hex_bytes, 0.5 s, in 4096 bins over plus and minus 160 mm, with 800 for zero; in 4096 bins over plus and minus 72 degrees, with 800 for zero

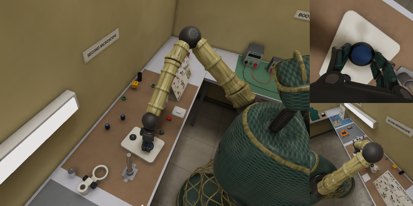R 28 978 590, -1 100 0, -26 0 -97, 68. Base. Camera 1020, 5 72 69, 100 -7 0

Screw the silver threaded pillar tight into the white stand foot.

78F8863177FD7FE7EB658800800800
